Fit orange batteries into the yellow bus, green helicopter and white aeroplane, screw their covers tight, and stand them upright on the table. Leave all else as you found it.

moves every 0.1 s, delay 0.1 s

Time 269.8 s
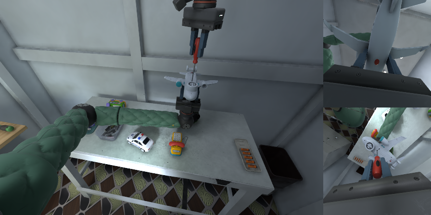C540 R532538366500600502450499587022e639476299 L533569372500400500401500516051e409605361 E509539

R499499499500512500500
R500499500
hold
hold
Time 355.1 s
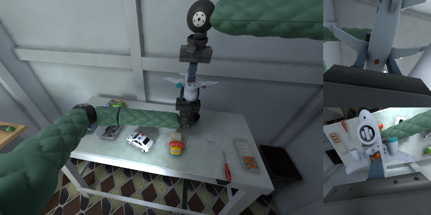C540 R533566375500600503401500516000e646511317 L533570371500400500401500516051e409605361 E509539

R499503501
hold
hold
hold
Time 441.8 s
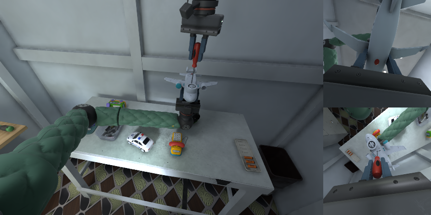C540 R532541365500600502425499566022e633465292 L533571372500400500401500517051e409606361 E509539

R499501500501531501500
hold
R500502500501502500500
hold
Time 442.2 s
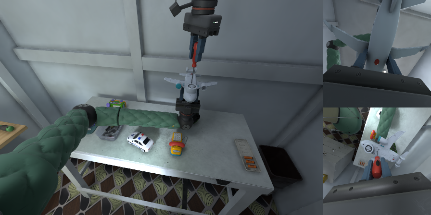C540 R531541366500600502453498588022e631461290 L533571372500400499401500517051e409606361 E509539

R500500499
R499494498e497500503
R500486498e498499500
R504475495501496500500e503500497
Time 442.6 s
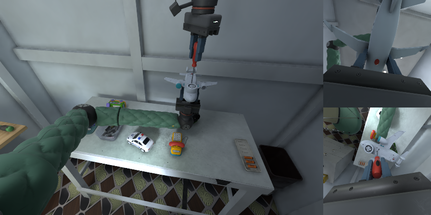C540 R531540365500600502453498588022e630460288 L533570372500400500401500517051e409605361 E509539

R511470489502488499500e511503493
R526481479503471497500e530514487
R541496469504456496500e548529483
R550503464504449495500e557538478
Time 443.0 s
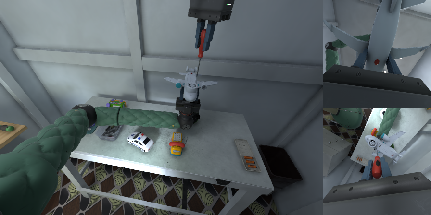C540 R539531360501600506429497570022e644465280 L533570372500400500401500517051e410605361 E509539

R551504463504448494500e556541475
R547506466504449492500e550542475
R543509470504449491500e545543475
R537517479503449489500e537542482
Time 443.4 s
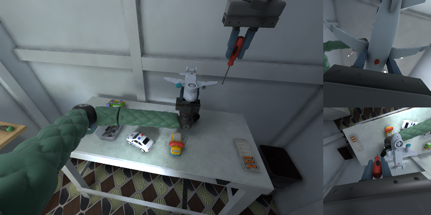C540 R560534345503599515400503500022e666482266 L533570372500400500401500517051e408606362 E509539

R530527491503450488500e529540491
R524540505503448486500e522539502
R519548515503450485500e515536510
R516552519502450485500e512534512
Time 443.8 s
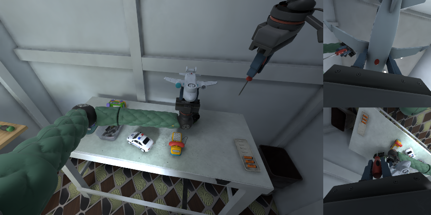C540 R573549344506597523430521432022e677498264 L533570372500400500401500516051e408606362 E509539

R515553520502449484500e511534511
R515553520503449483500e510532509
R515553519502450483500e508530509
R515551519502451482500e505527509
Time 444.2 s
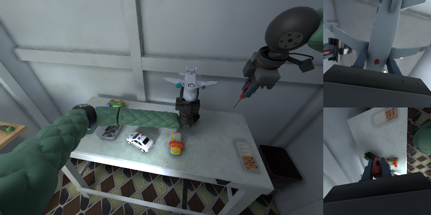C540 R581572352508595532501532405022e681511266 L533570372500400500401500517051e408605361 E509539

R515552520502451480500e505526509
R515554520502451478500e504524510
R514553517503454478500e503522509
R512556511507458478500e503523507
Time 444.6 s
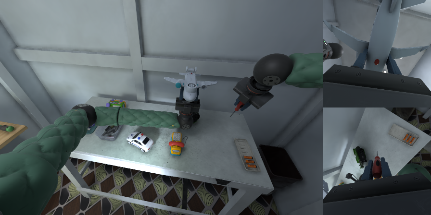C540 R588596361510591540571521433022e683521269 L533570372500400500401500517051e408606361 E509539

R509556503512465479500
R505551493516475482500
R501544485518484486500
R497539479520490489500
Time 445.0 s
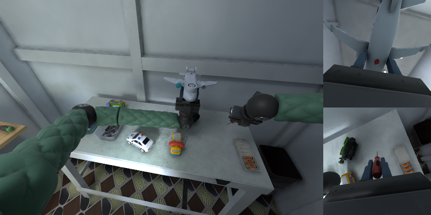C540 R591619361513579561597504474022e687534268 L533570372500400500401500516051e408606361 E509539

R495534475521495493500
R494530474522498495500e502543504
R493530473522500496500e499544510
R493530472523500496500e495546514 Le502502500
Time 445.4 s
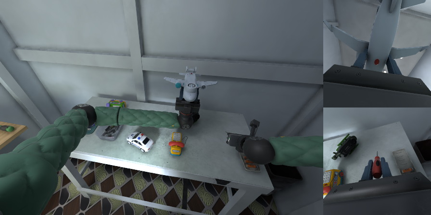C540 R590635351516555582598500482022e688553269 L533570372500400500401500516051e408606362 E509539

R493530470524500495500e490546521
R493529470524500495500e486545526
R492531469524500496500e483550526
R493534471522499496500e481552522
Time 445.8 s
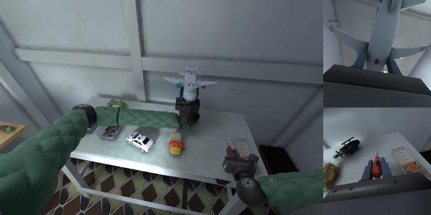C540 R587649338518522596598500481022e683574278 L533570372500400500401500516051e408606362 E509539

R494536475518499496500
R496532485511500498500e487542504
R497526493505500499500e494532493
R499513498
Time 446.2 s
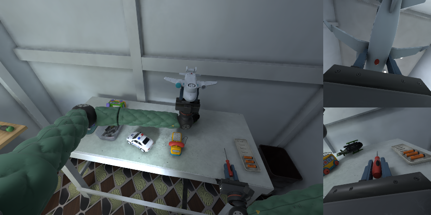C540 R586664330519500598598500481022e677592280 L533570372500400500401500517051e408606361 E509539

hold
hold
hold
hold
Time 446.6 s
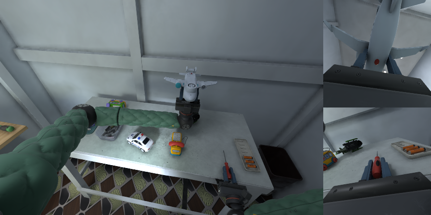C540 R586666330518500598598500482022e677593280 L533570372500400500401500516051e408606362 E509539

hold
hold
R499498500
hold
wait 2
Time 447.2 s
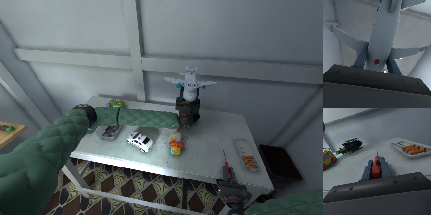C540 R586666330518500598598500482022e677593280 L533570372500400500401500517051e408606362 E509539

R499500499
R499503498e501506494
R500504498e503508489
R500504498500500501500e503508488
R499502499e500506493
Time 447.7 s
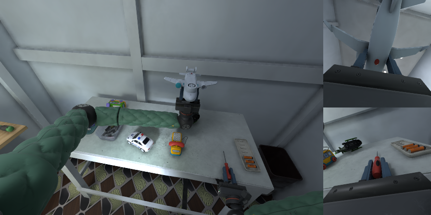C540 R586667330518500598598500482022e678596276 L533570372500400500401500516051e408606362 E509539

R499500499
hold
hold
R499499499500500500520
hold
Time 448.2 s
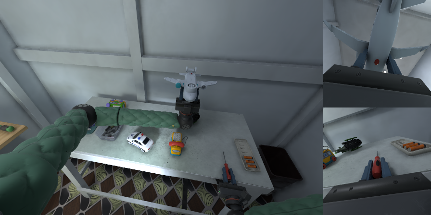C540 R586668330518500598598501482022e678597275 L533570372500400500401500516051e408606362 E509539

hold
hold
hold
hold
R499486500e507499485 L493497507492503503500
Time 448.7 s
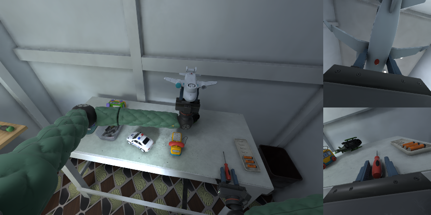C540 R586668330518500598598501482042e678597275 L533570372500400500401500517051e408606362 E509539

R499472502499500500500e515496468 L487497517483506506500
R501461509493500501500e521487457 L480497525474510509500
R503455518486500502500e521475462 L477497531467512511500
R504457526480500503500e519469470 L476499532465513512500
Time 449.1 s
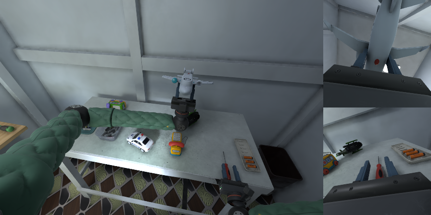C540 R586657333519508598598501481042e686591259 L527570381512405528404496528051e392604357 E509539

R504463530478499504500e514467481 L477501531467512512500
R505465531477499504500 L478502531467511511500
R505468528478500504500 L480502527469511510500e456469485
R505468527478500504500 L481503525470511510500e458464485
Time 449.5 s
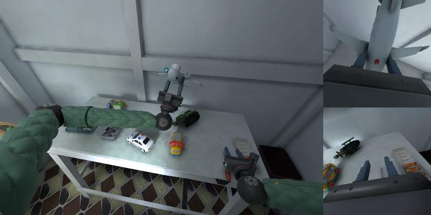C540 R589641346517540590598500482042e691576255 L519571395534433566411499546051e372593350 E509539

R505468526477500504500 L480506524470509510500e460463484
R504468525477500504500 L480510523469507510500e465462485
R504466526477500504500 L479515524468505510500e472461487
R504467525477500504500 L480520523468503509500e479459491
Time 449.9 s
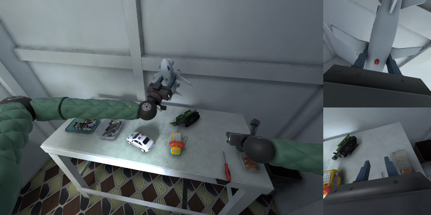C540 R592627358513568572598500482042e692561260 L511575405551474582417510555051e357577343 E509539

R506467523479501504500 L481525521468502508500e486460494
R512464518484500504500 L482530521468499509500e494462499
R518463511488500503500 L483534519468497510500e501463504
R526463505493500501500 L483540518467494510500
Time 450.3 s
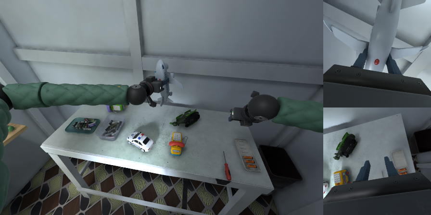C540 R596612367509585551598500482042e691550262 L503588415552521583415523547051e353560341 E509539

R531463500499499500500 L482546518466491510500
R531466498 L482553518464489512500
R524474497501499500500 L483556517463488513500e532476525
R515483499 L481559517462487513500e539483528
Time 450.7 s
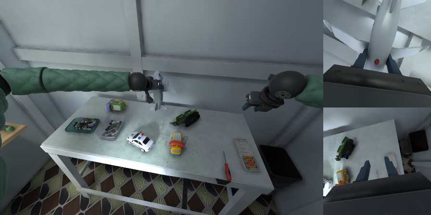C540 R608598368508587549599500483042e694547251 L495609424535568565406527522051e360549348 E509539

L480558516462486513500e544496530
R500498499 L482556514464487512500e545509529
R498497499501500499500 L484555512466488512500e548518529
L487552508474491509500e542525524
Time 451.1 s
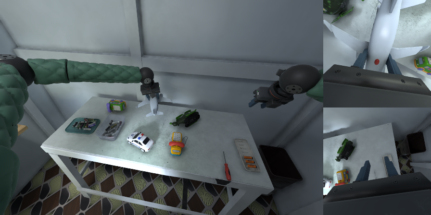C540 R611595367508587549599500484042e694547249 L488635431510597522401512491051e377551359 E509539

L491547505482493506500e534526517
L494540502490496504500e526527512
L497531500e520521509
L498521499
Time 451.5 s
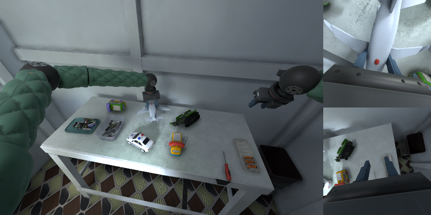C540 R611595367508586550599500484042e694547248 L484655433500600498402499482051e387559364 E509539

L498508499500500500500
hold
hold
hold
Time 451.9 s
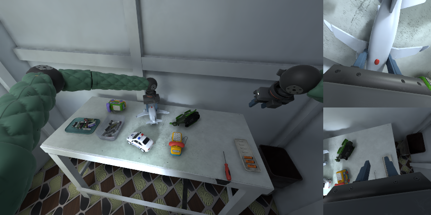C540 R611595367508586550599500484042e694547248 L484659433500600498402499482051e387560364 E509539

L500499500
L499502499
L499503499
L499503499
L499503499
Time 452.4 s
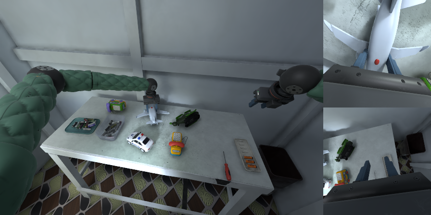C540 R611595367508586550599500484042e694547248 L484661433500600498402499482051e388561364 E509539

L499502499
L499497500
hold
hold
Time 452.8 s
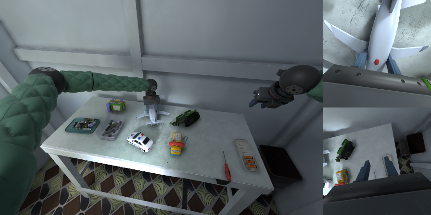C540 R611595367508586550599500484042e694547249 L484661433500600498402499482051e388562364 E509539

hold
hold
hold
L499498499500499500521
hold
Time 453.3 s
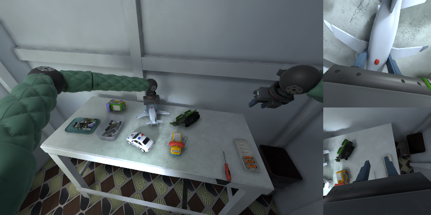C540 R611595367508586550599500484042e694547248 L484661433500600498402499481051e388562364 E509539

hold
L499499499
hold
hold
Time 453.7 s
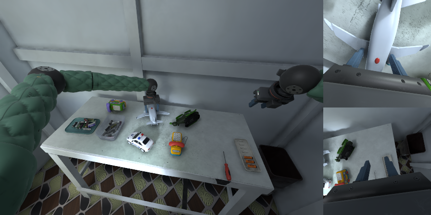C540 R611595367508586550599500484042e694547249 L484661433499600498402499481072e388562364 E509539

hold
R490504506498504501488 L499486499500500500506
R480510514496508502482 L499473499500500500512
R469517523494511502500 L498464500
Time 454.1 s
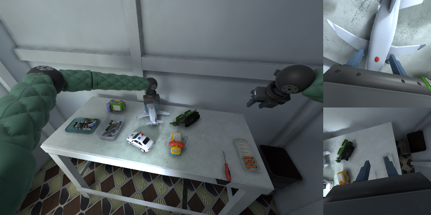C540 R607597371510588547598501478027e692547257 L484656433499600498402499481084e386560364 E509539

R462522528492514503500 L499460499e500483501
R458523530491516504500e469501574 L498455497500501500500e499480500
R458523530491517504500e465502571 L497455491500502500500e494482497
R457523530491517504500e461506569 L493455477500505500500e485482492
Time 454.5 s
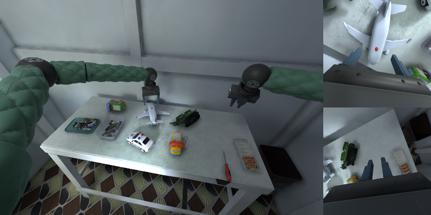C540 R591608383514594532590502456024e680547285 L484638431499600498402499482084e383550361 E509539

R457523530492517504500e458510566 L488459465500508499500e478483487
R457523530492517504500e458513559 L486461458500510499500
R457523530491516504500e455516556 L485462455501510500500e489491492
R457524531491516504500e452518553 L485462455501510500500e476488483
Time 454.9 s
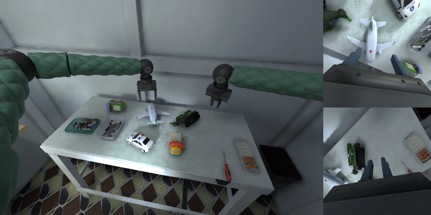C540 R573619397514598515576499435024e663551310 L479622415499600499400499495084e371542354 E509539

R457524531492517504500e451519549 L485463455500510499500
R458521530492516504500 L486463456500510500500
R461521528492515504500 L487465457500510500500
R470517522494512504500 L490472466500508500500
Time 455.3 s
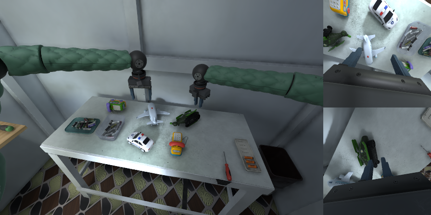C540 R555629410510599499558493419024e644558328 L473606397500600501401500510084e358536344 E509539

R479511515497508503500 L494481476499506500500
R490506507499504501500 L499489487
L500495495
hold
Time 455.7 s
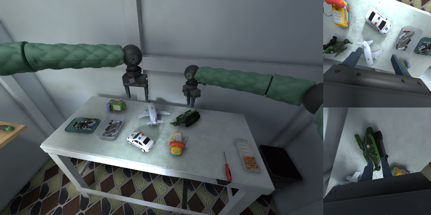C540 R549633415508600495552491415024e638561332 L471601391500600500401500516084e355535341 E509539

hold
hold
hold
R502498499 L502499498
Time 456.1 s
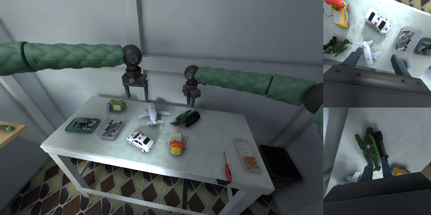C540 R549633415508600495552492415024e638561332 L471601391500600500401500516084e355535341 E509539

hold
R502498498
hold
L501498499
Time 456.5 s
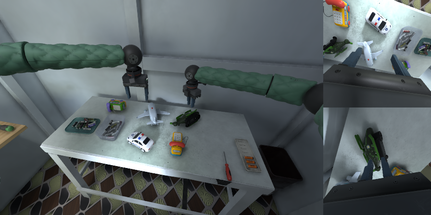C540 R549633414508600495552492415024e638561332 L471601390500600500401500516084e355535341 E509539

hold
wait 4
R507512501499497502500e495509503
R512525502498494503500
R511533501498494502500
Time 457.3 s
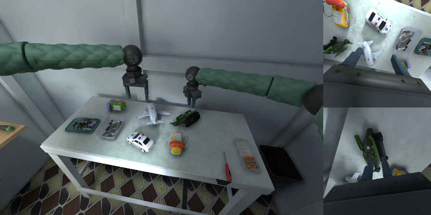C540 R552638415506600494556492417024e639564331 L472601391500600500401500516084e356535341 E509539

R507535499499496501500
R503527498500498501500
R502519497
R502508498
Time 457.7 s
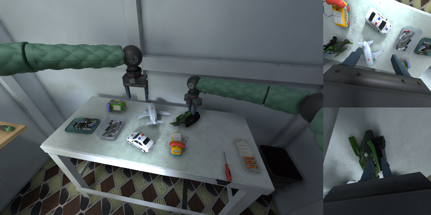C540 R553651415505600493559491420024e639571330 L471602390500600500401500516084e355535341 E509539

hold
hold
R500498499500500500476
hold
hold
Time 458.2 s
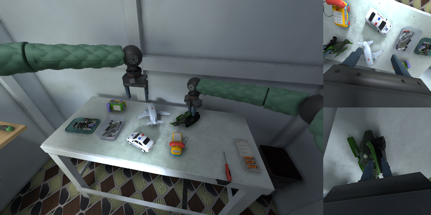C540 R554652415505600493559491420022e639571330 L471601391500600500401500516084e355535341 E509539

hold
hold
hold
R501487499e495495504 L507502497508505502500
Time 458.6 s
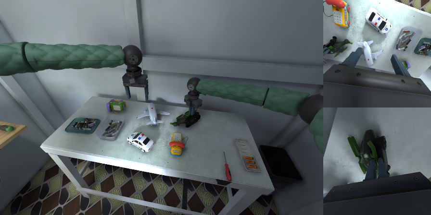C540 R554652415505600493559491420008e639571330 L471602390500600500401500516084e355535341 E509539

R501474498e497487504 L514506496516510503497
R501461497501498500500 L522508494524515505500e514497511
R500455494500494500500 L527510493530519506500e518498514
R500451489500486500500 L531510492534522507500e520502517
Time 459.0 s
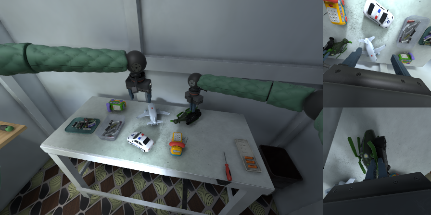C540 R554640414505600494561492421008e641562330 L478605389497596527406488531081e360532344 E509539

R500452483500478499500 L531510492534522507500e523507519
R499452478499472499500 L531509492533521506500e526511520
R498450474499467499500 L532508491534521506500e526515521
R499450472499464499500 L533504490534522506500e527517520
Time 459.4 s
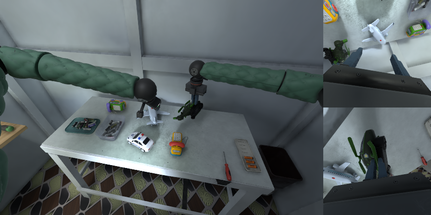C540 R553619407508600496585490447008e645551327 L491610386505571570421459546081e369536352 E509539

R499450471499463499500 L535500488534522507500e531517521
R498448471499462499500 L536494486535522507500e530515520
R498448471500462499500 L538489484535523506500e529514517
R498451472499464499500 L537485484535522506500e517524512
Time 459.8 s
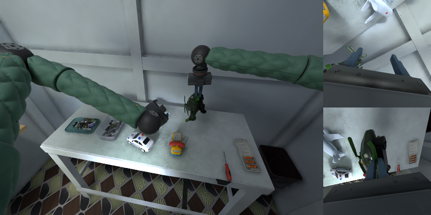C540 R552598395511599501599489501008e650540322 L506609381527530591442429541081e382542360 E509539

R498453474499466499500 L537482483535522506500e506536506
R498461479499472499500e501491497 L536482481535522506500e497540500
R497472484500479499500e502494497 L536482480535523507500e498530499
R499486491500489500500e500497499 L535483480534522507500e497523498
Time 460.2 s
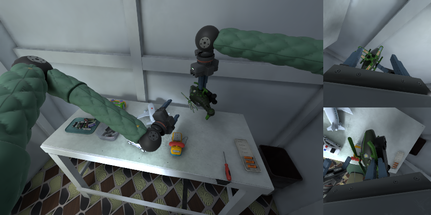C540 R551580385512599505588487545008e653534318 L522603374556489582460410515081e384556362 E509539

R501493497 L534484479533521506500e498518499
L527488482527518505500e496514498
R500499499 L519491487520513504500e498507499
L510494494511507502500e502500501
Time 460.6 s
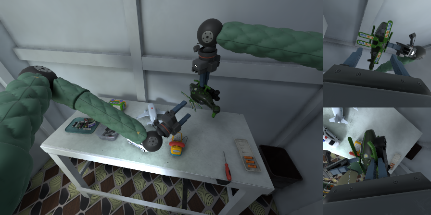C540 R551578384511599506585487550008e654533317 L535598365577465554468407485081e383561361 E509539

L504496498e503500501
hold
hold
hold
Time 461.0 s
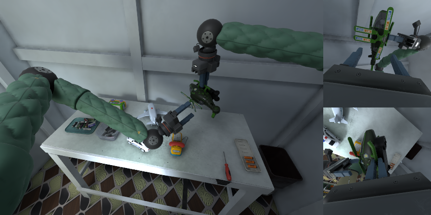C540 R551578384511599506586487550008e654533317 L536597365579462548468407481081e383561362 E509539

hold
L499498500
R499498499
hold
R499498499 L500498499
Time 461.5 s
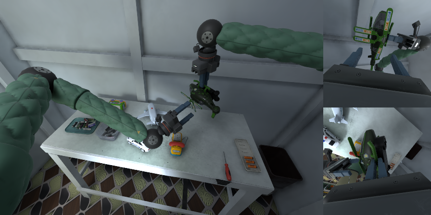C540 R551578384511599506586487550008e653533318 L536597365579463548468407481081e383561361 E509539

hold
hold
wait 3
L505498502502500500500
L510498504503500500500
